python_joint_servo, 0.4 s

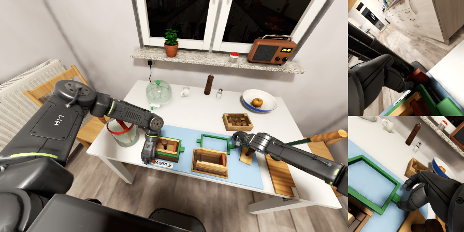R joints 61 53 -95 93 34 -37 69, 549 -237 68, 0 12 -99, 100 5 0, 36, tips 12 15 104, 19 64 106, 5 64 106, -8 34 56, -18 33 50. L joints 86 35 -129 95 115 -73 -137, 361 201 77, 0 0 -100, 100 -7 0, 18, tips 13 -24 105, 20 -54 105, 5 -55 105, -8 -34 56, -18 -33 50. Torso joints 773. Base. Camera 131 17 691, 65 15 -75, 22 -98 0
right.servo_j([1.065, 0.926, -1.650, 1.623, 0.601, -0.637, 1.197])
right.gripper.move(0.036)
right.move_thumb(0.012, 0.015, 0.104)
right.move_index(0.019, 0.064, 0.106)
right.move_middle(0.005, 0.064, 0.106)
right.move_ring(-0.008, 0.034, 0.056)
right.move_little(-0.018, 0.033, 0.050)
left.servo_j([1.507, 0.605, -2.254, 1.653, 2.011, -1.270, -2.382])
left.gripper.move(0.018)
left.move_thumb(0.013, -0.024, 0.105)
left.move_index(0.020, -0.054, 0.105)
left.move_middle(0.005, -0.055, 0.105)
left.move_ring(-0.008, -0.034, 0.056)
left.move_little(-0.018, -0.033, 0.050)
torso.move(0.773)
base.move(0.000, 0.000, 0.000)

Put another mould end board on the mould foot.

right.move_index(0.020, 0.064, 0.106)
right.move_little(-0.017, 0.033, 0.050)
left.servo_j([1.497, 0.603, -2.254, 1.648, 2.005, -1.263, -2.383])
left.move_index(0.019, -0.054, 0.105)
left.move_little(-0.018, -0.032, 0.051)
